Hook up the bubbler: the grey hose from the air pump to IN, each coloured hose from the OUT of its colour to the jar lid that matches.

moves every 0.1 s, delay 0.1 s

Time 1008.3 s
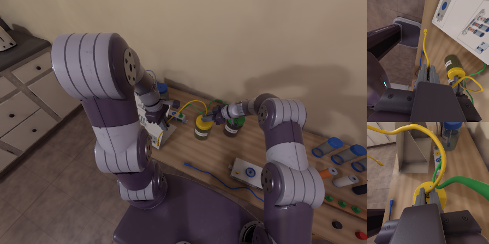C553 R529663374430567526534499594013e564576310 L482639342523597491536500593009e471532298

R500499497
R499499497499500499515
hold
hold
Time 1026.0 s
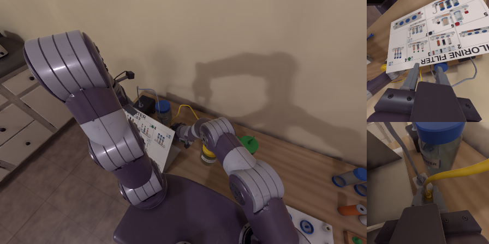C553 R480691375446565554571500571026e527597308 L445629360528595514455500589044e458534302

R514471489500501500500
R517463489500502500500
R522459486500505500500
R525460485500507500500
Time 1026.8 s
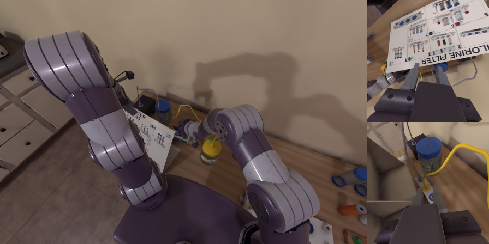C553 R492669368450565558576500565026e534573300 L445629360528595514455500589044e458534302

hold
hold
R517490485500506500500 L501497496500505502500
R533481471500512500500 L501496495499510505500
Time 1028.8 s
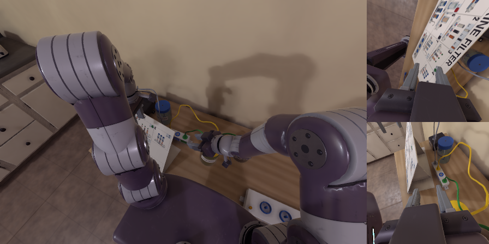C553 R512644328440566545560500580044e552543273 L453633345502599490527509596044e466532298

R524515486495497490500 L509505488496513503500
R525516485494497490500 L509505488496513503500
R526516484495497491500 L509505489496513503500
R528516483495497491500 L509505489496512503500
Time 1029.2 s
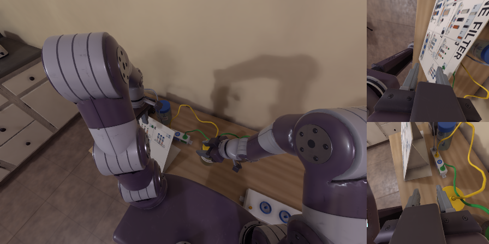C553 R522650323448577538557498582044e554543274 L457636340495599484544516588044e468532298

R529516483495498490500 L509505489496512502500
R529515483495498491500 L510505489496513502500
R528515482495498491500 L509504490496513502500
R529514482496498491500 L509504490496513502500
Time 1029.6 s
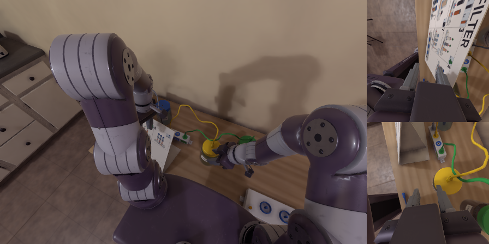C553 R534657316457585530553497585044e558543275 L460638335487597480560524577044e470532298

R530513481496499491500 L509505490496513502500
R530513481496499491500 L509505490496512502500
R529513482495499492500 L509504491496512502500
R529512482495500492500 L509504491495513502500
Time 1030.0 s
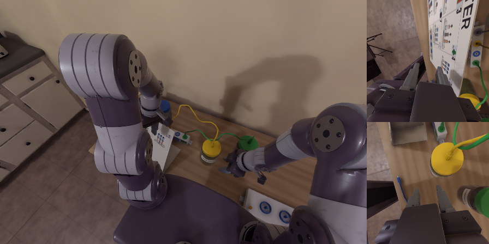C553 R547663308468592524551495586044e563544276 L464640332480595477572530563044e472533299

R529512481495500492500 L509505492495513502500
R529511481496500492500 L508505492495512502500
R528510482496500492500 L508505492496512501500
R528510481496501492500 L508505492496513501500
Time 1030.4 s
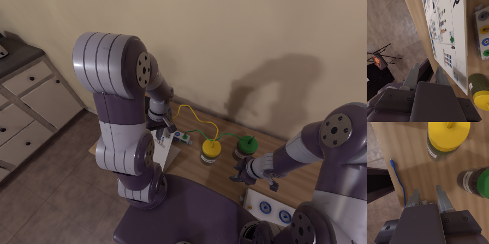C553 R559669300478596517550496587044e568546276 L468643328472593475581537545044e476534301

R528510481495501492500 L508504493495513501500
R526508483496501493500 L508504493495512502500
R516505490 L505503496497507501500
R506501496499500498500
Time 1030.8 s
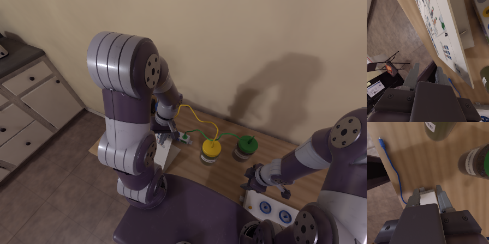C553 R571673293488599512550496586044e573548275 L471645325465590475587541526044e479535303

hold
hold
hold
L500499499
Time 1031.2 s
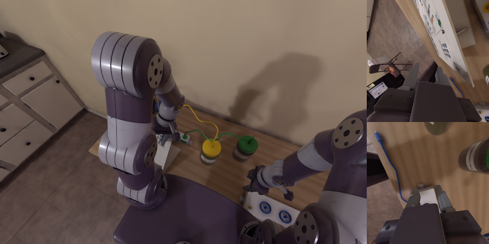C553 R573673292489599511550496586044e574548275 L471645325465590474588541524044e480535304

R500500500
R499500500
R499500500
hold
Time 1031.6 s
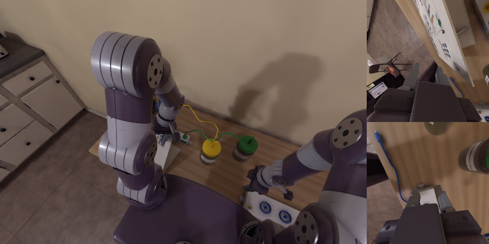C553 R572674292489599511550496586044e573548275 L471645325465590474588541524044e479535304

hold
hold
B494493500
B485482500
B476470500
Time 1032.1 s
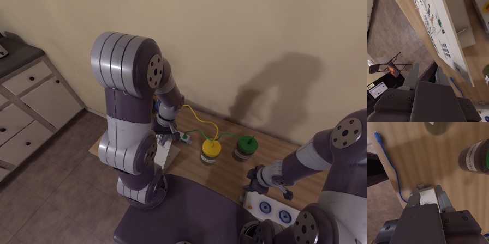C554 R573674292489599510550496586044e574548274 L472645325465590474588541524044e480535302

B469461500
B465457500
B466458501
B471464501
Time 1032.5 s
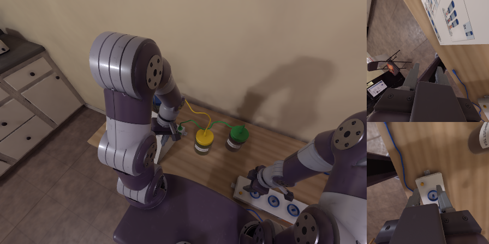C553 R572673292489599511550496586044e574548275 L472645325465590475588541525044e479535303

B478474500
B488486500
hold
hold
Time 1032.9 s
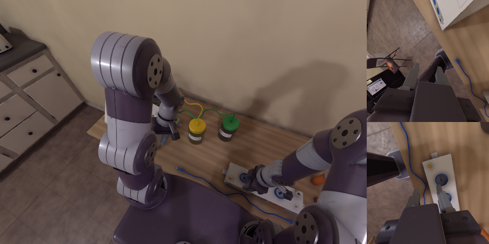C553 R572673294489599511550496586044e572548278 L471645326465590475588541525044e478535306

hold
hold
hold
hold
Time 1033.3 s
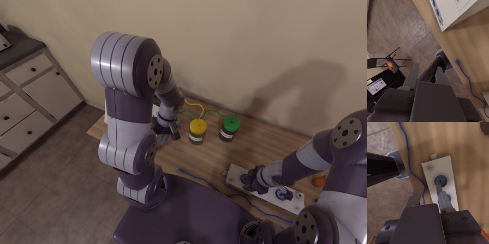C554 R572674292489599511550496586044e574548275 L472645325465590474588541524044e480535303

hold
hold
R501500499 L500500500500501500500
R507501495498499498500 L503503498497507501500
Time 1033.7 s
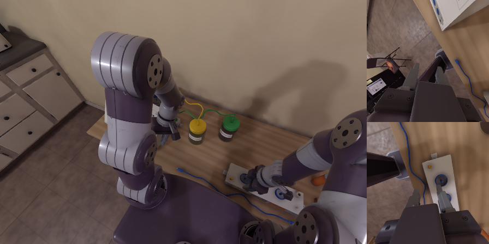C553 R572674293489599511550496586044e574548276 L471645325465590475588541524044e479535304

R513502490496499496500 L506506496495514501500
R516503488495499495500 L508510496494517502500
R516504488496498494500 L508512496494517502500
R516505488496498494500 L508514496494517502500
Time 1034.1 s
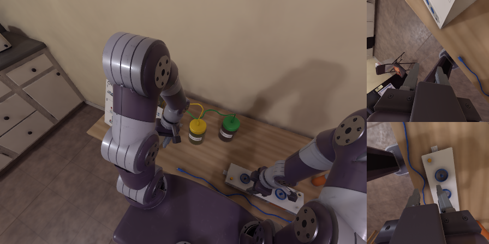C553 R577675289494600506549498587044e576549277 L474648324459588476590544507044e483537307

R515505488496498494500 L507516495493517502500
R515506488496498494500 L508518495493517502500
R516506489496498494500 L509518496493517502500
R516505488496499494500 L509519496494517502500
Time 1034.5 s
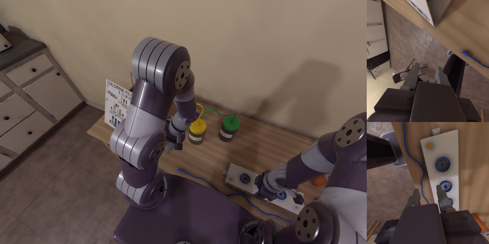C553 R584677284502600500546499589044e578551276 L477655323450584478586546479044e492542313

R516505488496499494500 L509519496494517502500
R517506487496498493500 L508519496493517502500
R517506487496498493500 L508519496493516502500
R517505488496499494500 L508518496493516502500
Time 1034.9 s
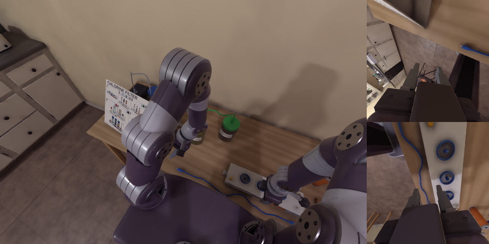C553 R591680279511599494544500590044e580554275 L481663321442580484576546453044e503550317

R517505487496500494500 L508518496493517502500
R517505487496500493500 L509517496494517502500
R518504486496500493500 L509516496494517502500
R518503486497500493500 L508516497493517502500
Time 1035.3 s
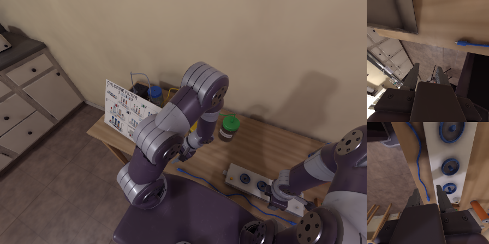C553 R599683274520597489543502590044e582558274 L484671320435576491559543432044e514559317

R518503486497500493500 L507515497493516502500
R518504486497500493500 L507513497493516502500
R519504486496500493500 L508513497493517501500
R519503486496500493500 L507512497493517502500
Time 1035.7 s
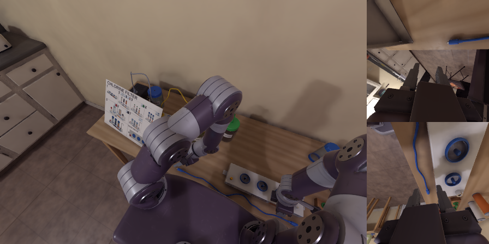C553 R607685268529594484544502590044e584562272 L488678319432573500539536415044e523566315

R518502486497500492500e508509498 L506511497493517502500
R517502487497500492500e507509497 L506509497493517502500e508506494
R516502487497500492500e506510496 L505509497493516502500e514510491
R516502487497499492500 L505508498493516502500e514510491
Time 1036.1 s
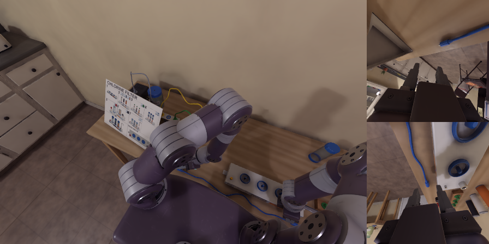C553 R616686263539590479544502590044e588565270 L491682318431571510514527405044e529572311

R515502488497499492500e504506498 L505508498493517502500e511509489
R514503489497499493500 L504508499493517502500
R512503490497499493500 L503507499493516502500
R510503492497500492500 L503507499492516502500
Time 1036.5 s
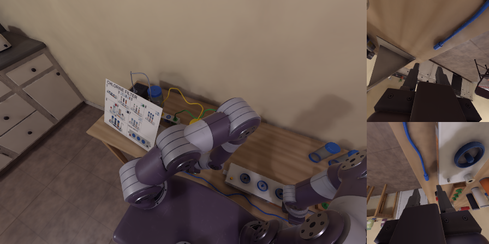C553 R623687258548584476543501590044e590569269 L493686317432570519489516402044e534576306

R507503494498500493500 L502508499492517503500
R505505496 L500509500493517503500
R503505497 L500508500493515502500
R500503498 L500505500495509501500
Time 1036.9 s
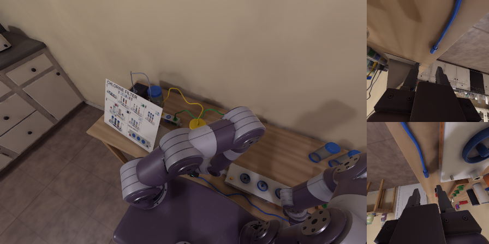C553 R627689255555579474543500590044e592574269 L495690317434570528465504406044e538579302

hold
hold
hold
hold
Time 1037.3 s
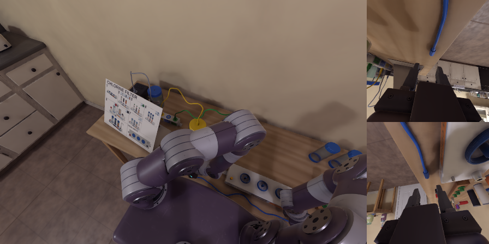C553 R627690255555579474543500590044e593575269 L495691318436571530457500410044e538581302

hold
L498500500
R498499500 L497500500
hold
hold
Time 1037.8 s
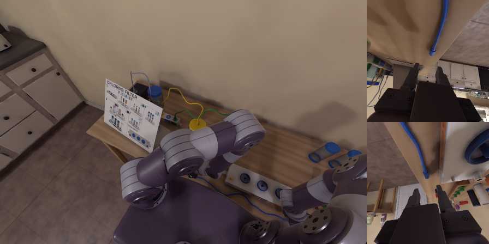C553 R627690255555579474543500590044e592575269 L494691318436571530458500409044e538581302

hold
R497511501500500499484 L499511497500500500484
R497522502 L499523494
R498525502 L499526496
R498522500500500500500 L500523499
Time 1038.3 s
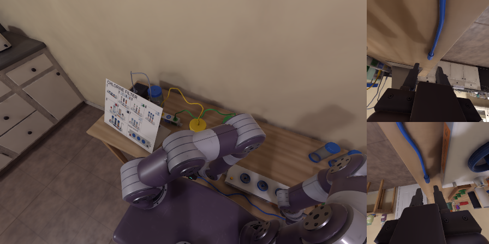C553 R627695255556579474543500590028e594581271 L494696316436571530458500409044e540586301

R498516500 L500517499
R499509500 L499511499
R498504499
hold
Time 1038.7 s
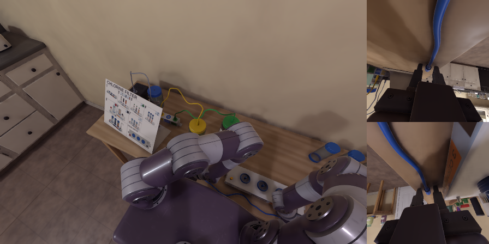C553 R626703256556579474543500590027e595588273 L494703316435570530458499409028e542593301

hold
hold
hold
hold
R498502499500500501472 L499502500500500499472
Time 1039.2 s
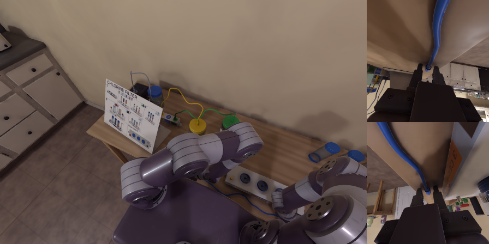C553 R627703256556578474543499590028e595588273 L495703316435570530458499409028e542594302

hold
R499502499
L499502501
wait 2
R498487501503500504500 L500491501499501494500
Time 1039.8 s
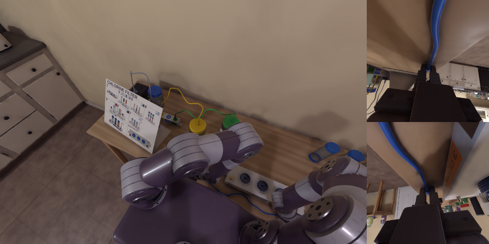C553 R626702256556579474543499590012e595588273 L495703316435570530458499409013e542593302

R496472502507500508500 L502478501497503489500
R491459503511500510500 L502468500495503486500
R486455503513501512500 L502465499494503484500
R482455504514502513500 L503467499493503483500
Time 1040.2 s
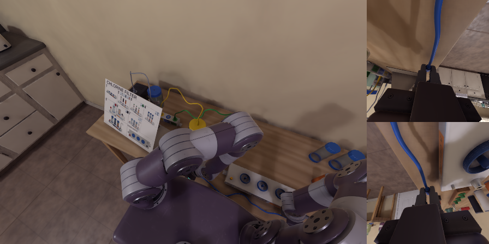C553 R624693256548586482543495590012e592574265 L495695316447580528455502411013e535580302

R478458507514502513500 L504471500492503484500
R475462510513502514500 L505474501492502484500
R472465512513502514500 L506475502492501483500
R470468514514502514500 L506476503492500483500
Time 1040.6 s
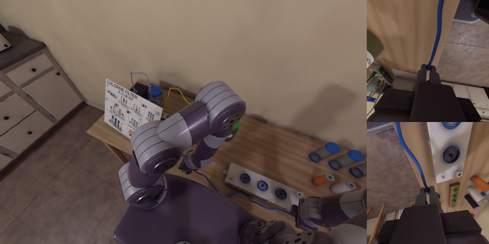C553 R616675260531595499547486587012e582553252 L498682316470593520452504412013e518559305

R467470516514502514500 L507477504492499483500
R465472519513502515500 L507477505492499483500
R464473523513501515500e487478495 L507476507493498483500
R464473527513500514500 L507474509493498483500
